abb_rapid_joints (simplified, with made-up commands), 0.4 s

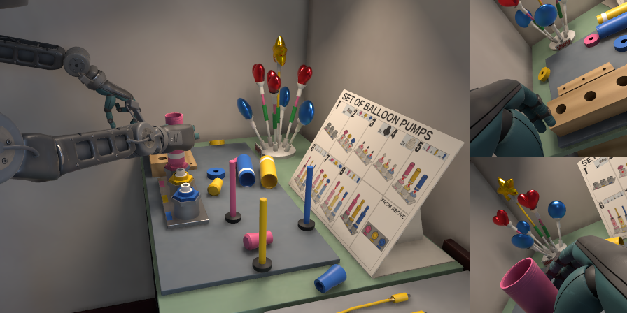R joints -3 19 -51 95 -7 -6 94, 367 110 923, 2 92 -38, 100 -3 -1, 39, tips 16 19 124, 24 73 125, 6 73 125, -10 43 56. L joints -56 13 14 130 11 -40 14, 237 355 894, 0 0 -100, -98 -19 0, 46, tips 15 -17 125, 24 -78 126, 7 -77 125, -10 -40 66. Torso joints 532. Base. Camera 246 -913 1285, 25 89 -38, 96 -27 -1
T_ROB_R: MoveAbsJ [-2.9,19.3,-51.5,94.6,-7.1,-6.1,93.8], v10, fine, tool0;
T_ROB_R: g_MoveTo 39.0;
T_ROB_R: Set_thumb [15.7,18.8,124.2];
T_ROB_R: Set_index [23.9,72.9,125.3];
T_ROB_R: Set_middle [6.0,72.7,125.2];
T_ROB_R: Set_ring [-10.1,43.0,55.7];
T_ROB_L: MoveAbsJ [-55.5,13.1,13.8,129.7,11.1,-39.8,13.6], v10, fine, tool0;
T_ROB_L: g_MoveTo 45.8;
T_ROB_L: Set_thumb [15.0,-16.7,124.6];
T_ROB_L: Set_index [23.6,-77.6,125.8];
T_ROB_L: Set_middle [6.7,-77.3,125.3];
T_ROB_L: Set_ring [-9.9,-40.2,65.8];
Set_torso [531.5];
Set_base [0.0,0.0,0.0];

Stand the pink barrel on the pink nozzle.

T_ROB_R: MoveAbsJ [-2.9,19.2,-51.5,94.5,-7.1,-6.1,93.7], v10, fine, tool0;
T_ROB_R: g_MoveTo 59.7;
T_ROB_R: Set_thumb [15.9,6.7,124.4];
T_ROB_R: Set_index [24.3,85.7,125.3];
T_ROB_R: Set_middle [6.2,86.3,125.2];
T_ROB_R: Set_ring [-10.1,41.0,60.7];
T_ROB_L: g_MoveTo 62.7;
T_ROB_L: Set_thumb [15.0,-7.4,124.5];
T_ROB_L: Set_index [23.6,-86.2,125.6];
T_ROB_L: Set_middle [6.7,-85.9,125.1];
T_ROB_L: Set_ring [-9.9,-40.2,65.9];
Set_base [-0.1,0.0,0.0];
